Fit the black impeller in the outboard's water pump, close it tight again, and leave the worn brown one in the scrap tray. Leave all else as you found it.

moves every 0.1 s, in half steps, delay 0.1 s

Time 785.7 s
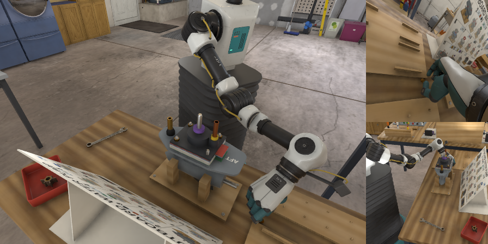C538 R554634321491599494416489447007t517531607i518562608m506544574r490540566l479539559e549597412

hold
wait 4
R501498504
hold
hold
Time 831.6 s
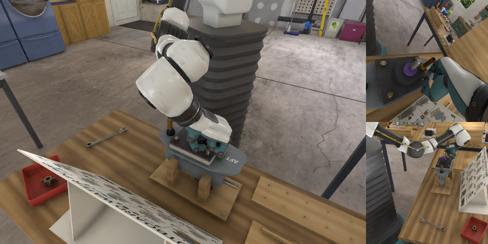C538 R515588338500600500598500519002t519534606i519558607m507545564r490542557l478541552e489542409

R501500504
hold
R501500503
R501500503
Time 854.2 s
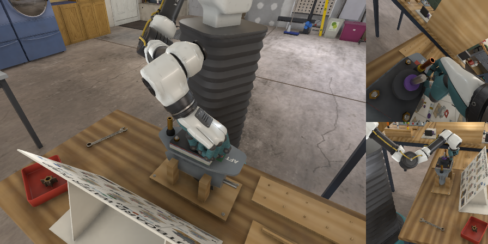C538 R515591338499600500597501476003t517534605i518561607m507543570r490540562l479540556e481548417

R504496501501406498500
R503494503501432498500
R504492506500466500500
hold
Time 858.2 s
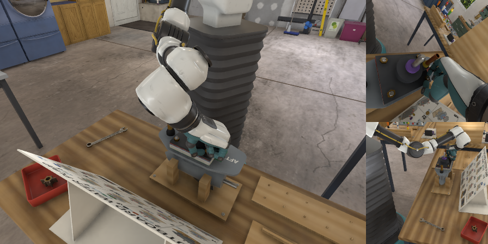C538 R515591338501600500596499528003t518534606i518561608m507543573r490540565l479539559e494539406

Rt500504497i500496497m500501499r500501499l500500499
R499496504500520500500t501511494i501491494m500500497r500500497l501500497
R499496502500552500500t502515492i503487493m500500497
R497496501499580502500i502489494m500500497r500500497l501501497
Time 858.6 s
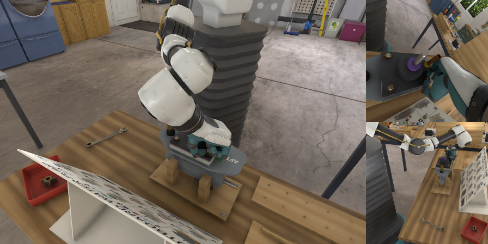C538 R515591338500600500597500525001t518535605i518560607m507543572r490540564l479539558e490542409

R499496504500596500500t501513493i501488494m500500497r500500497
R499494504498602499500t502511495i500490495l500500498
R501494504499576497500t501505498i502495498m500499500r500500501l500499500
Rt500499500i502500500m500500502l500500501
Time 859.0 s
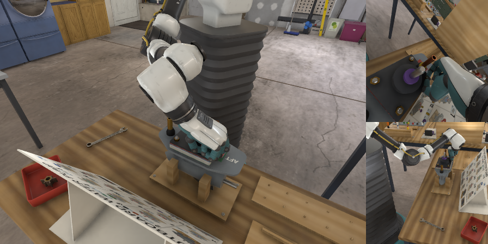C538 R514591338500600500594501465000t517537605i518559607m507543569r490540561l479540555e476550423

R504496501500482500500t501497500i502502499l500500502
R504498501499434502500
R504496501500406500500
R504496501500400500500t500499501
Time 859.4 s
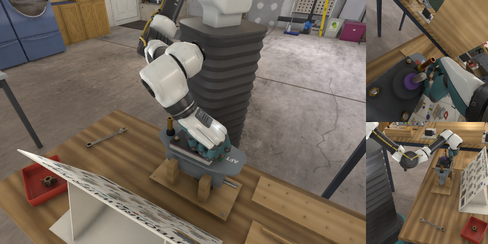C538 R515591338500600500598500481004t518534606i521561606m507543571r490540563l478539557e482547416

R505496504500410500500t500504501i497502502m500500504r500500503l500500503
R504494506500440500500t500503499i498498500m500500503
R502494505500470500500t501509495i500492497m500500499r500501500l501500500
Rt502514491i502487493m500500497r500500497l501501497
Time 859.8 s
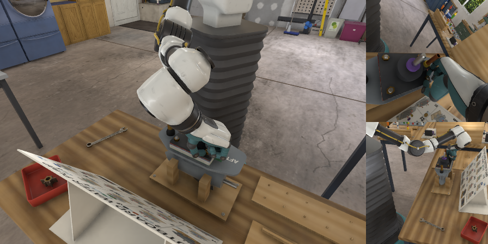C538 R515591338500600500595500530003t518535606i519561607m507543574r490540565l478539559e494539406

R501496504499508502500t501512494i501491495m500500497r500500497
R499494504499540502500t501507497i500495498m500500497r500500497l501500498
R499494504499570502500t501505498i500497499m500500497r500500497l500500498
R499494504500592500500m500500497l500500498
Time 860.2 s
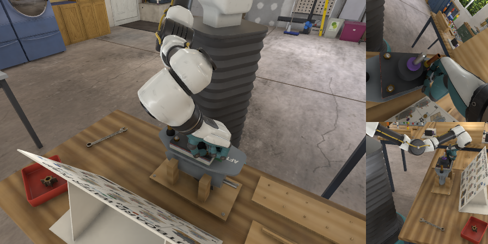C538 R515591338499600500598501518000t518536606i518559607m507543569r490540561l479540556e488544411

R499496504499602497500i501496498m500500497r500500497l500500498
R501496504499592497500t500503499i500497499m500500499r500500499
R502496505499556497500t500501500i500499500m500500502r500500501l500500501
R503496503500504500500t500498500i500502500m500500502
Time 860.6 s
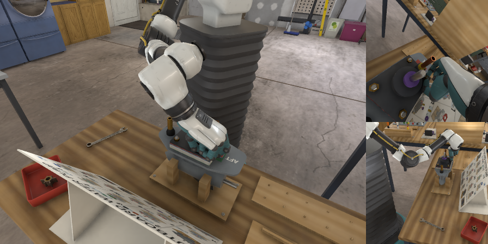C538 R514591338500600500591500460001t518536606i518560607m507543567r490540559l479540554e475551424

R504496501500450500500t501497501i500503500
R504498499499414502500i500502499
R504496499500402500500t500499500
R504496501500404500500t500498499m500500502r500500502l500500502
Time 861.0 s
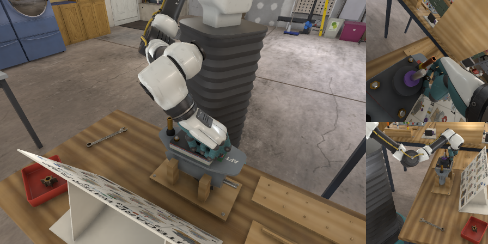C538 R515591338500600500600500491005t518533607i518563607m507543568r490540560l478540555e485546414

R504494506500428500500i500500501m500500503l501499502
R504494508500462500500m500500504r500500502l501499503
R500496506m500500503r500500502
Rr500500502l500500502
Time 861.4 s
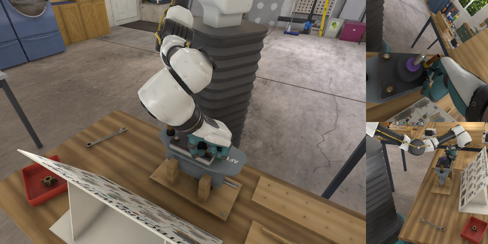C538 R516591338500600500595500531007t518531606i518563608m507543572r490540563l479539558e494540406

Rr500500502
Rt499505500i500495500m499500501r500500502l500500501
R503496503500498500500
R503494503500496500500t500504500i501495500m500500501
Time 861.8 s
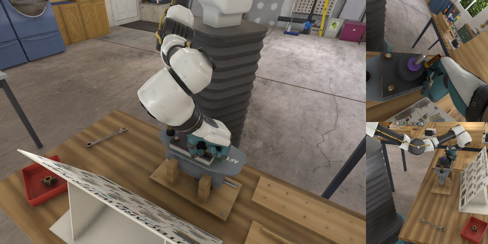C538 R515591338500600500595500530004t517533606i518561608m506543573r490540565l479539559e494540406

R501494503500498500500t501502498i501497498
R501496503500512500500t501508495i501492495m500500498r500501498l500500498
R499498504499542502500t501514492i502487492m500500497r500500497l501500497
R497496503499572502500m500500497
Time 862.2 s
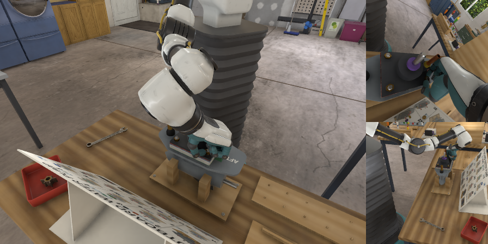C538 R515591338500600500595500530002t518534606i518559607m506543573r490540565l479539559e494540406

R496496505500592500500t502514493i503487493m500500497r500500497l501501497
R496494505498604499500m500500497r500500497
R499494504499588497500t501507497i501493497m500500499r500500499l500500499
R501494504499552497500t500499500i500499500m500500502r500500502l500499501
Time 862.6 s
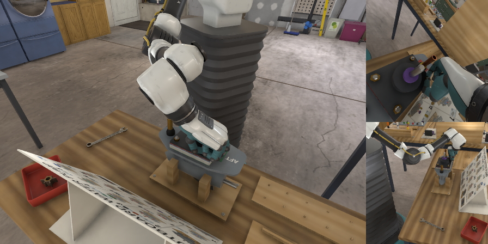C538 R515591338499600500595501469000t517536605i518558607m506543569r491540561l479540555e477550422

R501496503500498500500t500497501i500502500
R501496503499446502500t501496501i500503499l500500501
R502498501499412502500l500500501
R504496501500402500500t500500499
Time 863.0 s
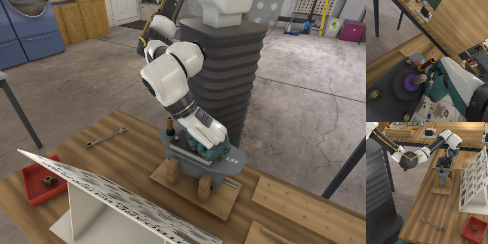C538 R515591338499600500597501476005t517532606i518561607m506543571r491540563l479539556e481548418

R506496502500404500500t500503500i499501501m500500503r499500503l500500503
R505494504501430498500t501505500
R504494506500460500500
Rt500500499i500498499
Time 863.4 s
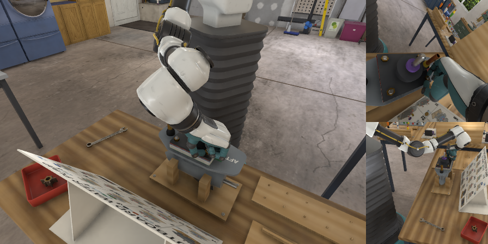C538 R515591338500600500596499530004t517534607i518563608m506543573r490540566l479539559e494539406

R500496506499502502500t501505496i502493496m500500499r500500498l500500499
R499496504500530500500t502511493i503488493m500500497r500500497l501500497
R497496501500562500500t502513493i502488494
R497496503500588500500m500500497r500500497l501501497
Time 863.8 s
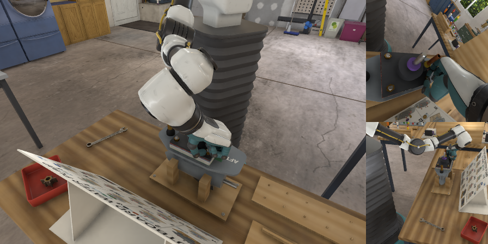C538 R515591338500600501598500522000t517536605i519559606m506543572r490540564l479539557e490543410

R499494504498602499500i501490495m500500497r500500497
R501492504498598499500t501507497i501494497m500500498r500500498l500500499
R501494503498566499500t500502499i500498499m500500501r500500501l500499501
R503494503498522499500t500498500i500501500m500500502r500500502
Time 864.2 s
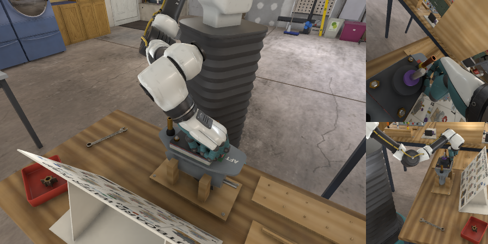C538 R514591338500600501593500462000t517536605i518559607m507543569r490540561l479540555e476551423

R504496501500466500500t500497500i500502499
R504496501500422500500i500501499
R503496499500402500500
R504496501500402500500
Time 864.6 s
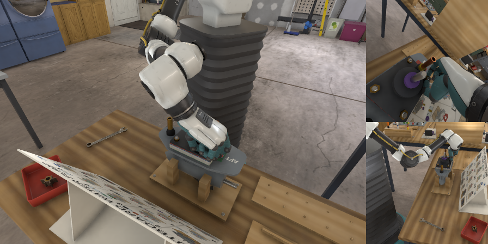C538 R515591338500600500599500486004t517533605i518561606m507543571r490540563l479539556e483547415

R505496504500418500500t500504501i500497502m500500504r500500503l500500503
R504494506500448500500i499502501
R502494507500478500500t500501500i500500501
Rt501506496i501494496m500501498r500501499l501501499
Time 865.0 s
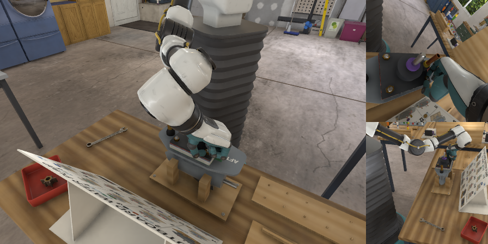C538 R515591338500600500595500531003t517534607i518562608m507543574r490540565l478539559e495539406

R501498504499518502500t502512493i502488494m500500497r500500497l501501497
R499498502499550502500t502514492i502488493m500500497r500500497
R497498503499578502500t502511495i502491496m500500497r500500497l501500498
R498496506498596499500t502511495i502491496m500500497r500500497l500500498
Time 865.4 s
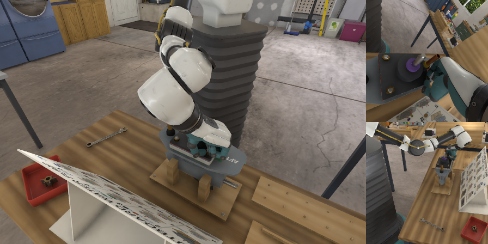C538 R515591338499600501599501514000t517536605i518559606m507543571r490540563l479540556e487545412

R498494506498602499500
R501494504499582497500t500504498i500496498m500499500r500500499
R503494503499544497500t500499500i499500500m500500502r500500502l500500501
R504496501498488499500t500497499i499502499r500500502
